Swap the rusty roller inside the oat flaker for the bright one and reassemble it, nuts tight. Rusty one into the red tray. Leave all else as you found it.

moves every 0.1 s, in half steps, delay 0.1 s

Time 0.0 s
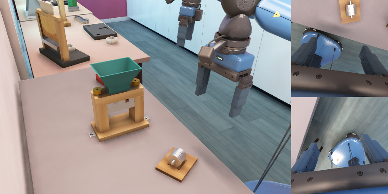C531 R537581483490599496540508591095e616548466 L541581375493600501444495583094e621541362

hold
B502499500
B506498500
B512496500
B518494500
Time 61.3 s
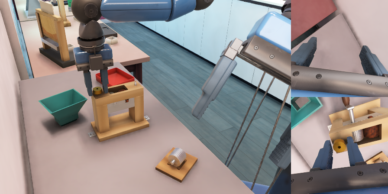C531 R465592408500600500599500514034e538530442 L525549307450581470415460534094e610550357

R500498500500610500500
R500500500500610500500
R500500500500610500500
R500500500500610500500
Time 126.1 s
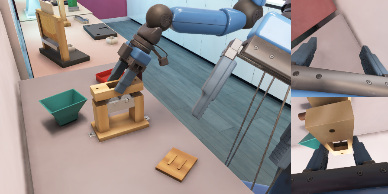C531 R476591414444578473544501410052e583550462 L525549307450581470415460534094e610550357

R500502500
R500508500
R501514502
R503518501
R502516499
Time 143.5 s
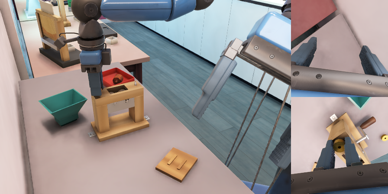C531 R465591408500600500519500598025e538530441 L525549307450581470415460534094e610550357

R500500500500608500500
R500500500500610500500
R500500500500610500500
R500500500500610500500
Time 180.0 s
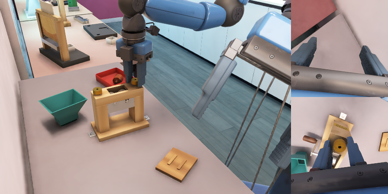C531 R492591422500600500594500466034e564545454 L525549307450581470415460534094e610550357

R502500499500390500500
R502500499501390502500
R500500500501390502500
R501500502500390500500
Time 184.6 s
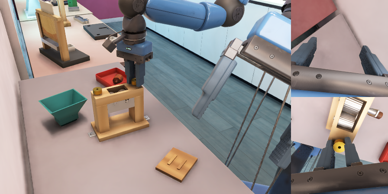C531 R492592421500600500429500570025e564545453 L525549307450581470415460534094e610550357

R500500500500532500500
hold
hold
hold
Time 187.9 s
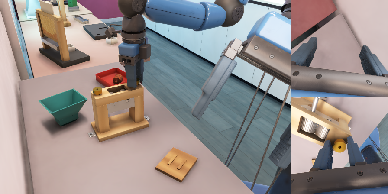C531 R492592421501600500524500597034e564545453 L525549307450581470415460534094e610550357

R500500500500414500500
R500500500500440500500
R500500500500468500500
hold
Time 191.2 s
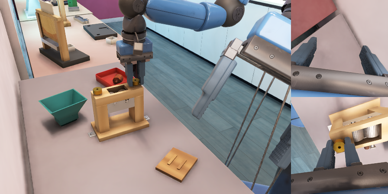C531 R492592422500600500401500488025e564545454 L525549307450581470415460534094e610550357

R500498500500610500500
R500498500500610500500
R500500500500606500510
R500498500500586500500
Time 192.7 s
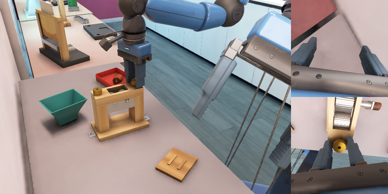C531 R492592421500600500420500560035e564545453 L525549307450581470415460534094e610550357

R501498502500390500500
R500498500500390500500
R500500500500390500500
R502500499500390500500
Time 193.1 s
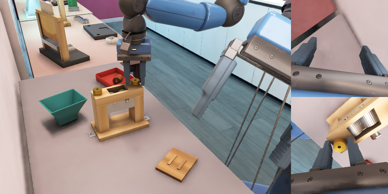C531 R492592422500600500402500482035e564545454 L525549307450581470415460534094e610550357

R502500499500390500500
R500498500500390500500
R500498500500390500500
R500500500500390500500
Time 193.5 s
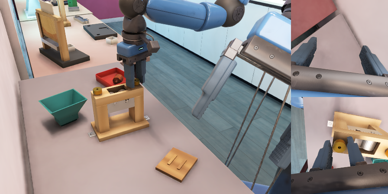C531 R492592422500600500448500415035e564545454 L525549307450581470415460534094e610550357

R500500500500390500500
R500500500500390500500
R500498500500392500500
R500498500500392500500
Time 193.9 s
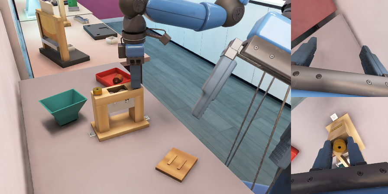C531 R492592421500600500528500404035e564545454 L525549307450581470415460534094e610550357

R500500500500390500500
R501500502500390500500
R501500502501390502500
R500500500501390502500
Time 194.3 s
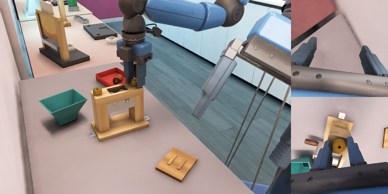C531 R492592422500600499590500456035e564545454 L525549307450581470415460534094e610550357

R500500500500390500500
R500498500500390500500
R500500500500390500500
R500500500500390500500
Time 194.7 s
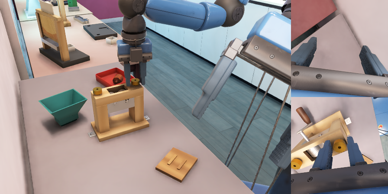C531 R492592422500600500592500538035e564545454 L525549307450581470415460534094e610550357

R500500500500390500500
R502498499501390502500
R502498499501390502500
R501500502500394500480
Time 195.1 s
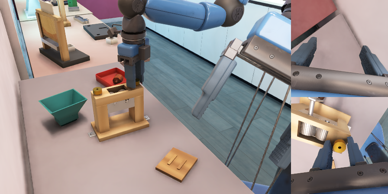C531 R492592421500600500534500594035e564545453 L525549307450581470415460534094e610550357

R501500502500414500500
R500500500500440500500
R500500500500468500500
hold
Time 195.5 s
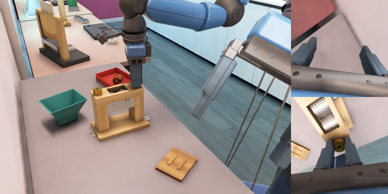C531 R492592422500600500477500597025e564545454 L525549307450581470415460534094e610550357

hold
R500500500500500500490
hold
R500500500500506500500
R500500500500536500500
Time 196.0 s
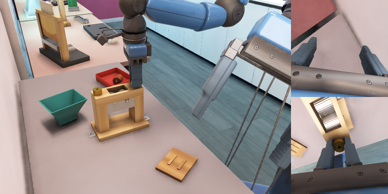C531 R492592422500600500477500597025e564545454 L525549307450581470415460534094e610550357

R500500500500568500500
R500500500500590500500
R500500500500602500500
R500500500500608500500
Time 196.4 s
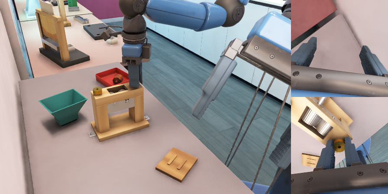C531 R492592421500600500540500592025e564545454 L525549306450581470415460534094e610550357

R500500500500610500500
R500500500500610500500
R500500500500610500500
R500500500500610500500
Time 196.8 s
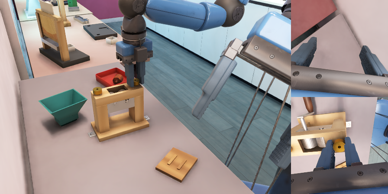C531 R492592421500600500595500532025e564545453 L525549307450581470415460534094e610550357

R500500500500610500500
R500500500500610500500
R500500500500610500500
R500500500500610500500
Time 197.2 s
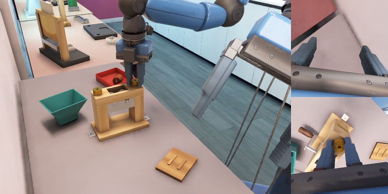C531 R492592421500600500587500451025e564545453 L525549307450581470415460534094e610550357

R500500500500610500500
R500500500500610500500
R500500500500610500500
R500500500500610500500
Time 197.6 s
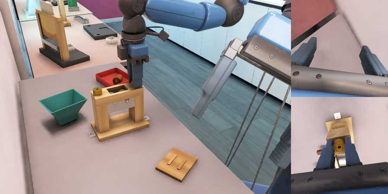C531 R492592421500600500522500402025e564545453 L525549307450581470415460534094e610550357

R500500500500610500500
R500500500500610500500
R500500500500610500500
R500500500500610500500
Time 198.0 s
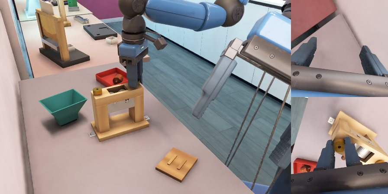C531 R492592422500600500442500418025e564545454 L525549307450581470415460534094e610550357

R500500500500610500500
R500500500500610500500
R500500500500610500500
R500500500500610500500
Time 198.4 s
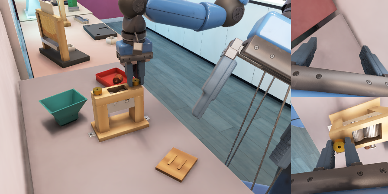C531 R492592422500600500401500488025e564545454 L525549307450581470415460534094e610550357

R500500500500606500500
R500500500500586500500
R500500500500562500500
R500500500500534500500
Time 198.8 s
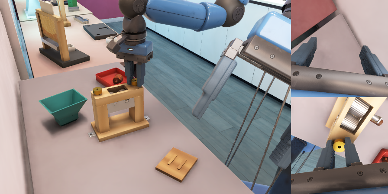C531 R492592422500600500414500551025e564545454 L525549307450581470415460534094e610550357

hold
hold
R500500500500500500510
R500500500500500500509
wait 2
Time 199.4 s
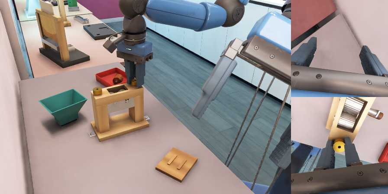C531 R492592422500600500417500555025e564545454 L525549307450581470415460534094e610550357

hold
hold
R500498500500496500500
R500498500500472500500
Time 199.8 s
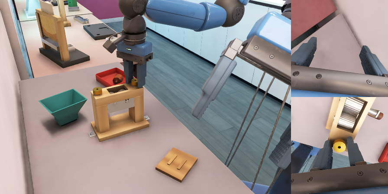C531 R492592422500600500416500555034e564545454 L525549307450581470415460534094e610550357

R500500500500444500500
R500500500500418500500
R500500500500400500500
R500500500500392500500
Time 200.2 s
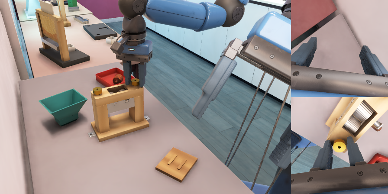C531 R492592422500600500400500509034e564545454 L525549307450581470415460534094e610550357

R500500500500390500500
R502498499500390500500
R502498499500396500481
R500500500500420500500
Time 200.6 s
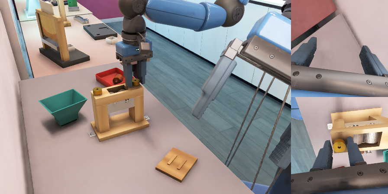C531 R492592421500600500426500433034e564545454 L525549307450581470415460534094e610550357

R500500500500446500500
R500500500500472500500
hold
R500500500
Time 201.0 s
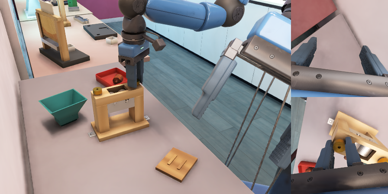C531 R492592421500600500453500411025e564545454 L525549307450581470415460534094e610550357

R500500500500502500490
R500500500500500500490
R500500500500504500500
R500500500500528500500
R500500500500556500500
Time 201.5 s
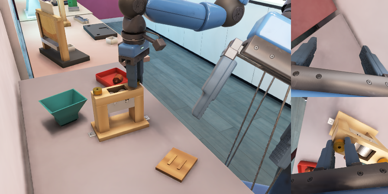C531 R492592421500600500450500414025e564545454 L525549307450581470415460534094e610550357

R500500500500582500500
R500500500500600500500
R500500500500608500500
R500500500500610500500
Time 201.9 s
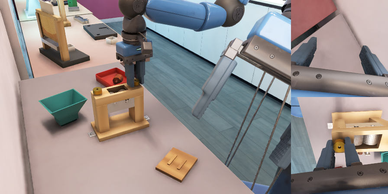C531 R492592421500600500408500462025e564545454 L525549307450581470415460534094e610550357

R500500500500612500500
R500500500500608500500
R500500500500584500490
R500500500500556500490
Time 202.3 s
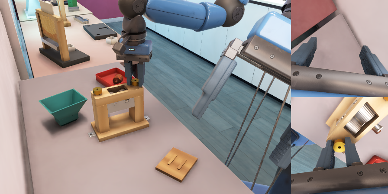C531 R492592421500600500408500538025e564545453 L525549307450581470415460534094e610550357

R501500502500530500490
hold
hold
hold
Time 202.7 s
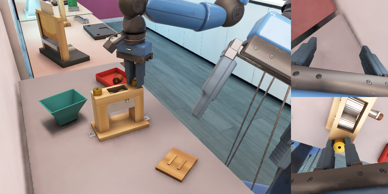C531 R492592421500600500416500554025e564545454 L525549306450581470415460534094e610550357

hold
R500500500500530500500
R500500500500554500500
R500500500500556500500
R500498500500544500517
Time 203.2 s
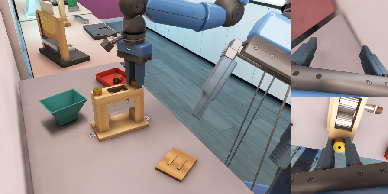C531 R492592422500600500432500573025e564545454 L525549307450581470415460534094e610550357

R500498500500526500500
hold
hold
hold
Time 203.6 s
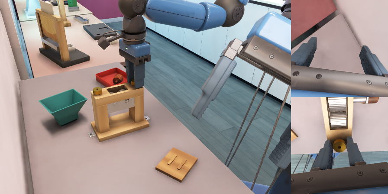C531 R492592422500600500445500583043e564545454 L525549307450581470415460534094e610550357

hold
hold
hold
R500488500
R500472500500500500484
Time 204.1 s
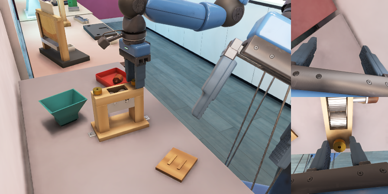C531 R492591422500600500445500583043e564545453 L525549307450581470415460534094e610550357

R497460502501496502500
R492456503499490503500
R482470505499480506500
R472488508498472508500
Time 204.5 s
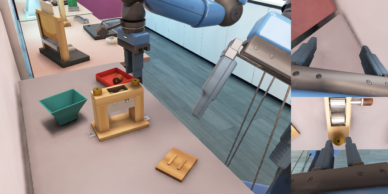C531 R490583422498600500438499578027e562545453 L525549307450581470415460534094e610550357

R467500512496468509500
R465504513496466509500
R464506511496464509500
R464506511496464509500
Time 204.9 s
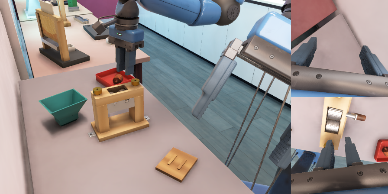C531 R482584425491600495420496560027e560544454 L525549307450581470415460534094e610550357

R467504512498464511500
R467504512496464512500
R466506510496464512500
R466506510498466511500
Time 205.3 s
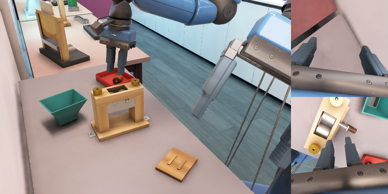C531 R474585427485598490407490536027e558544456 L525549307450581470415460534094e610550357

R468508509498466511500
R468510509499464513500
R469512510500464514500
R469512510500466514500
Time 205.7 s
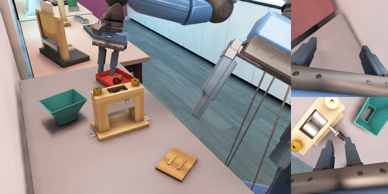C531 R466588429479596483402480507027e556543457 L525549307450581470415460534094e610550357

R469512510501466513500
R468514509502466515500
R470516509502466515500
R470516509502466515500
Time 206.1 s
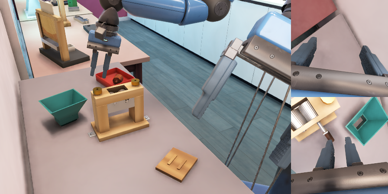C531 R460591431474594479406471484027e554542458 L525549307450581470415460534094e610550357

R470514509502466518500
R470514509502468518500
R470514509504468517500
R469514510506468517500
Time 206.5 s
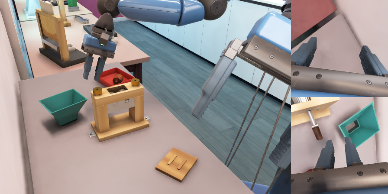C531 R453594433469591474417460461027e551541460 L525549307450581470415460534094e610550357

R469516508505468518500
R472520508504470517500
R479528504502480511500
R486534497500490504500
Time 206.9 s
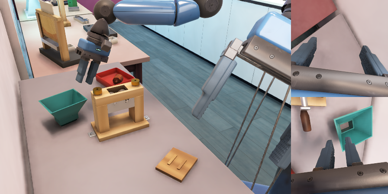C531 R447599435464588469432453443027e548539461 L525549307450581470415460534094e610550357

R495522496
R499506498501500502500
hold
hold
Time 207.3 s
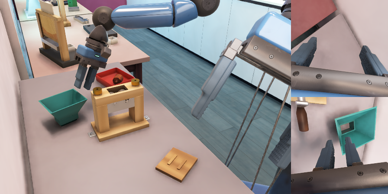C531 R447602434464588469434453442027e547539461 L525549307450581470415460534094e610550357

R500498500
hold
R496508498
R490522492
R487530487
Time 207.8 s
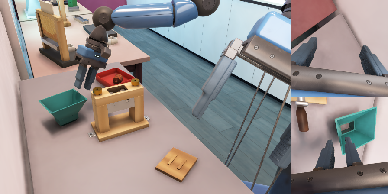C531 R446603434464588469434453442027e545538460 L525549307450581470415460534094e610550357

R486534485
R488528489
R491518494
R496510498
